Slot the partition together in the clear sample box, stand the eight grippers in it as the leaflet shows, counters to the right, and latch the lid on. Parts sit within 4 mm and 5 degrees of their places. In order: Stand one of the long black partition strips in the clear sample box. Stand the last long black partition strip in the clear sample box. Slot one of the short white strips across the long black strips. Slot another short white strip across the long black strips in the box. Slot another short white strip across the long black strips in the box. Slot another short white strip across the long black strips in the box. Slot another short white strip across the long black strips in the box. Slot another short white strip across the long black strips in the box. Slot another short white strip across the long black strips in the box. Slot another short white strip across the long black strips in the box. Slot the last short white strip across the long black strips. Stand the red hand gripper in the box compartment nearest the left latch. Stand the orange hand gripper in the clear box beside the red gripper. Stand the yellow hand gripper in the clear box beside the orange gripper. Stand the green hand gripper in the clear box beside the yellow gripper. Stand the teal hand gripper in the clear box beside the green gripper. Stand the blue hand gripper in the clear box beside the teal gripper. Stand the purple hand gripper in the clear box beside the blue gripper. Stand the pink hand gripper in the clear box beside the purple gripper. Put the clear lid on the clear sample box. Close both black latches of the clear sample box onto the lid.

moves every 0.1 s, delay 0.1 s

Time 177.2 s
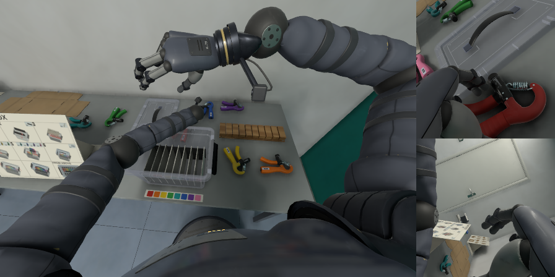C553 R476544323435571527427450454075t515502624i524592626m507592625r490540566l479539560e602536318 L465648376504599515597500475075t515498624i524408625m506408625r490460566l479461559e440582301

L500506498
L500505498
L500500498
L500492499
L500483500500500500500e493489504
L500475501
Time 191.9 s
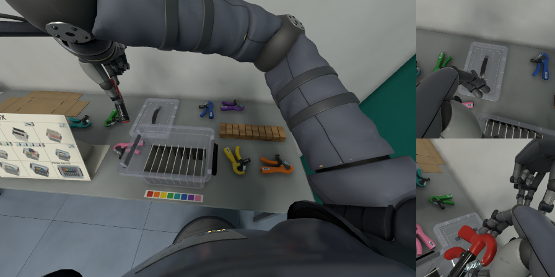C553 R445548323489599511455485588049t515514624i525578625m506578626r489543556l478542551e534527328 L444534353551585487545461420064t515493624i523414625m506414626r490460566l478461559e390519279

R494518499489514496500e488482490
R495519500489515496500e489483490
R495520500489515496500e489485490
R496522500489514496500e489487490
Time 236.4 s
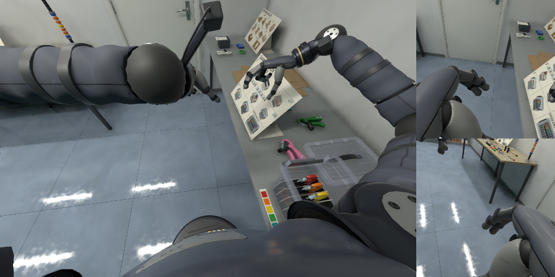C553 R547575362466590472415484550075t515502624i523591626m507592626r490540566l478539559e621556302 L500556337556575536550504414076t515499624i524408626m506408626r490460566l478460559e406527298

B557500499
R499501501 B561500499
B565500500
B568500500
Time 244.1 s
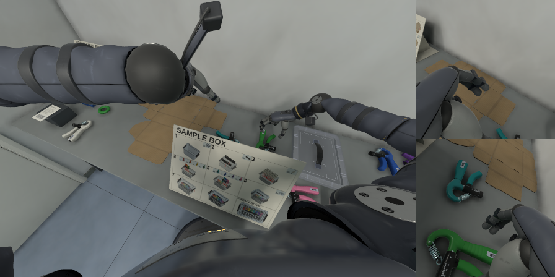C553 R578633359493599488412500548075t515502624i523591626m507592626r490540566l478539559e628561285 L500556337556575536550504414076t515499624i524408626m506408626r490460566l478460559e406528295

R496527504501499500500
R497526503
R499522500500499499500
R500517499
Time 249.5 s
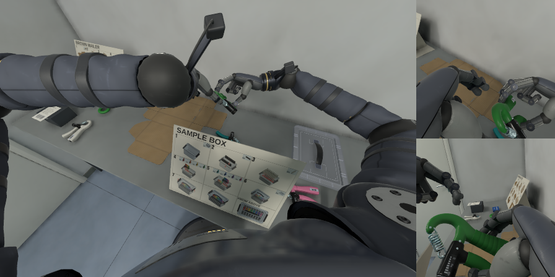C553 R516577353431557455430464562051t515514624i523578626m507580625r490543556l478542551e617567301 L504561340557574536550503413076t515499624i524408626m506408626r490460566l478460559e409532297

L512515508
L510513506
L508510504
L505506502
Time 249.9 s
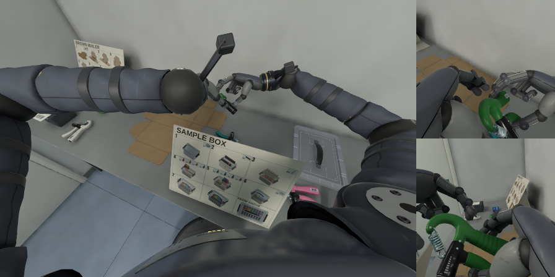C553 R515577353431557455430464562051t515514624i523578626m507580625r490543556l478542551e617567301 L509567343558573536550503413076t515499624i524408626m506408626r490460566l478460559e413535300

L502502501e501497500
L500500500e499496499
hold
hold
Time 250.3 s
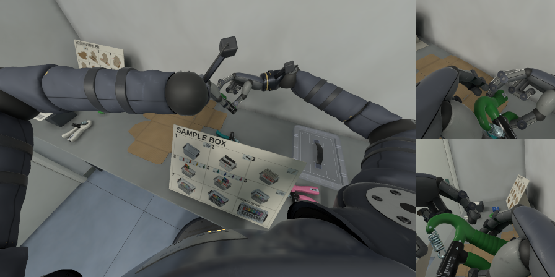C553 R515577353431557455430464562051t515514624i523578626m507580625r490543556l478542551e617567301 L509568343558573536550503413076t515499624i524408626m506408626r490460566l478460559e414535300

hold
Lt500496500i500503500m500504500
Lt500489500i500511500m500511500
Rt502519497 Lt500489500m500512500
Lt500489500i500510500m500512500
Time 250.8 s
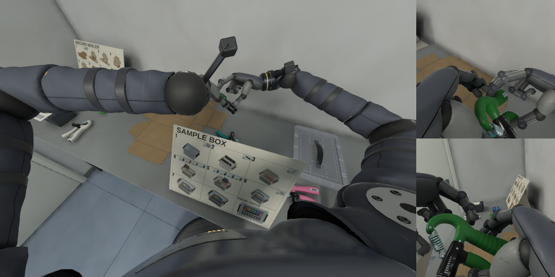C553 R515577353431557455430464562051t515514624i523578626m507580625r490543556l478542551e617567301 L509568343558573536550503413063t515493625i524415626m506414626r490460566l478460559e414535300

Lt500503500i500511500m500512500
Li500512500m500505500
Lt500489499i500502499m500504498r500500499
Lt501473497i499502499m500505497r500500497l501500498
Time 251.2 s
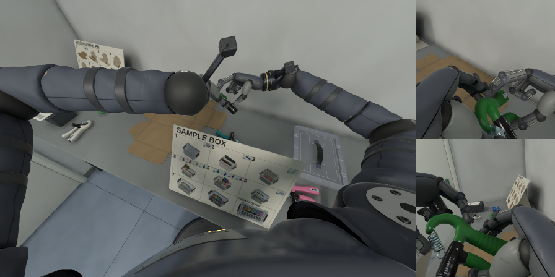C553 R516577353431557455430464561051t515513624i523578626m507580625r490543556l478542551e617567301 L509567343558573536550503413055t515494625i524425626m506424626r490460566l478460559e414535300

Lt502464494i499506498m500509496
Lt502469495i499511498m500512497r500500497l501500497
Lt502470494i498515498m500517496r500500497
Lm500518495l500500498
Lr500500497l500500498
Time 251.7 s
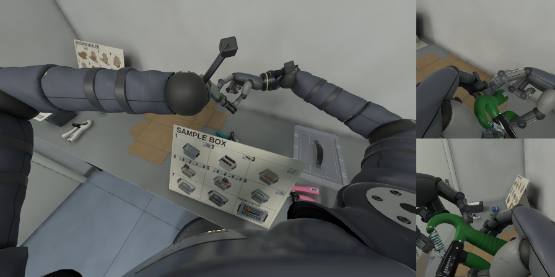C553 R515577353431557455430464562051t516513624i523578626m506580625r490543556l478542551e617567301 L509568343558573535550503413051t515488624i524423625m506421626r490460562l479460556e414535300

Rt501515498i500493499m500493499 Lt503469494m500517495l500500498
Rt500505500i500498500m500498500 Lr500500497l500499498
Rt500499500i500501500m500501500
Rt500498500i500502500m500502500 Lr500499498l500499498
Rt500497500i500503500m500503500
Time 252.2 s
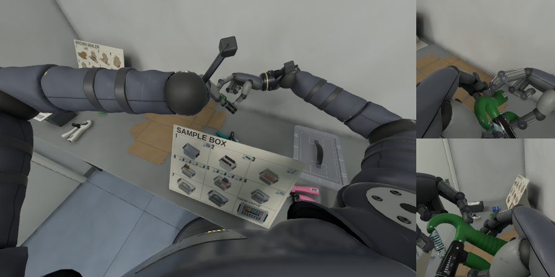C553 R515577353431557455430464562054t515512624i523580626m506581626r490543556l478542551e617567301 L509567343558573536550503413051t515489625i524423626m505421626r490460558l479459553e414534300

Rt500496500i500504500m500504500
Rt500495500i500506500m500504500r500498503l501498502 Lr499499499l500499499
Rt500497500r500499503l500499503
Rr500498506l501498505
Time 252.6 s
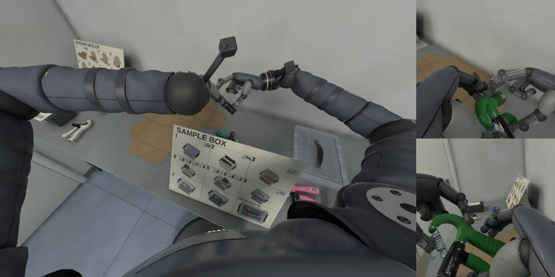C553 R515577353431557455430464562063t515508624i523585626m506586625r490542558l478541552e617567301 L509568343558573536550503413051t515488625i524423626m505421626r490459557l478459552e414535300

Rr500499503l500499503 Lr500499499
R501499501 L500499499
R506495504r500500502l500500502 L498494496499502501500
R513489508 L495489493498505503500
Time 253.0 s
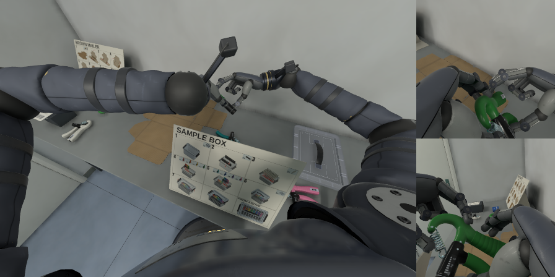C553 R517576354431557455430464562065t515507624i523587626m506586625r490541562l478540556e617566301 L509567342558574534549502413051t515488625i524423626m505421626r490458556l478458551e413534300

R520483513501499500500r500500502e501491501 L492482489497509506500
R524480516503497500500r500500502l500500502 L491478485495511509500
R530484517507493499500r500500502 L490478484494512510500
R533490516511488497500 L490481484494513510500
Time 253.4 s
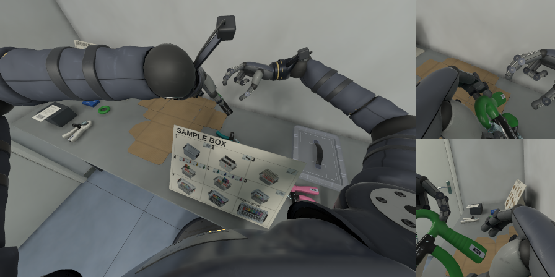C553 R525570360433558454428462558065t515507624i523587626m506586625r490541564l478540558e617564302 L506561337554581523537502407051t515488624i524424626m505421626r490458556l478458551e410529297

R533498514512486497500r500499501l501500501 L491483485493514511500
R532506511512485497500r500499501 L491484486493513511500t501469493i498513497m501517495r500499500
R529514507512485496500i500499500 L491485485494513511500
R525517504511485496500 L491487485494513511500
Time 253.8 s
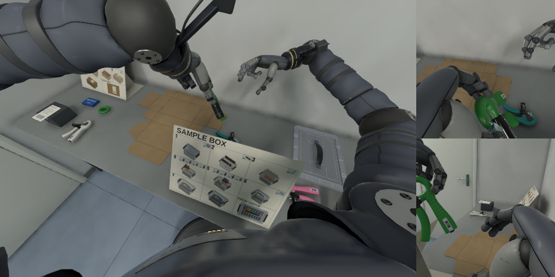C553 R540571365445569453416457534065t515507624i523587626m506586625r490540566l479540559e612564308 L501554330542590505518497402051t515488624i524424626m505421626r490457556l478458551e406523293

R520521502511485496500e488498512 L491488484493513511500
R516524500511484496500 L490490484493513511500
R511526497510484496500 L490491484493512510500
R506528495510484496500 L491493486494510509500t503470494
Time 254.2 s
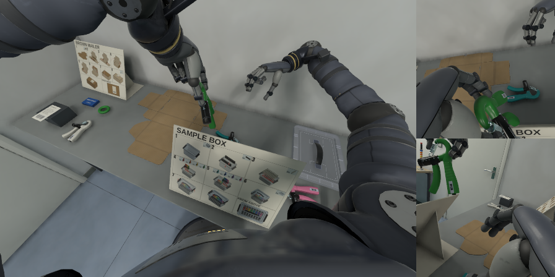C553 R550581366460580455409459507064t515507624i523586626m506586625r490540566l479540559e607564313 L496549322526596489500488401051t514488624i524423625m505421626r490457556l478458551e405518290

R502528494510484496500 L493495489496508507500
R500528493509484496500 L496496493497505505500
R497528492509484495500 L498498497
R495528491509484496500 L499499499500501501500
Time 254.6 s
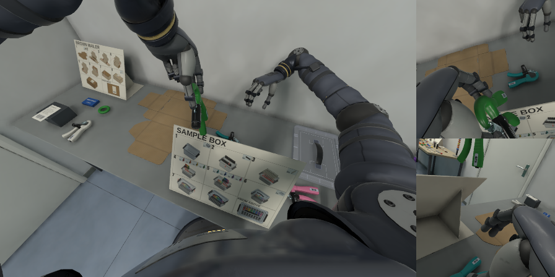C553 R551595363478589460409466476064t515507624i523586626m506586625r490540566l479540559e601567316 L493547318515597481491482402051t515488624i524423625m505421626r490457556l478458551e406516290

R493527491509484496500e494503503
R492527491508484496500 L500500500
R490526492508483496500
R488527493508483497500
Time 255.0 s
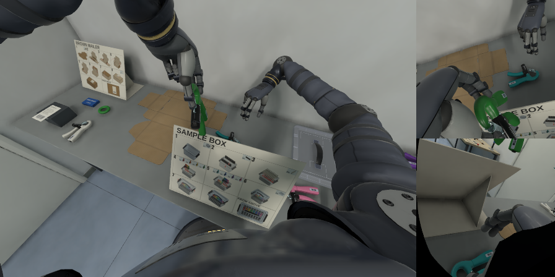C553 R548608359492594468417476450064t515507624i523586626m506586625r490540566l479540559e598570318 L493548318515597481490482402051t515488624i524423625m505421626r490457556l478458551e406516290

R485526495508483497500
R483525496507483497500
R480524497507483497500
R477523499507483497500
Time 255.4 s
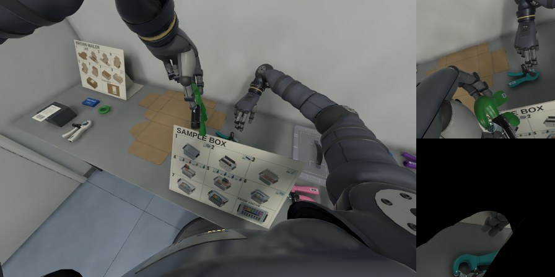C553 R542618358502597476430485431064t515507624i523586626m506586625r490540566l479540559e593572320 L493548318515597481490482402051t515488624i524423625m505421626r490457556l478458551e406516290

R473520501507482498500
R471518503506483498500
R470518504506484498500e467501512
R471517504505485499500e468500510
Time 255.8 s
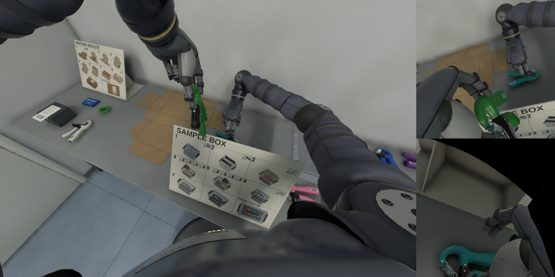C553 R531627359510599487450494414064t515507624i523586626m506586625r490540566l479540559e581575325 L493548318515597481490482402051t515488624i524423625m505421626r490457556l478458551e406516290

R478512503504488499500 Le499497498
R486507502503492499500
R494503501
hold
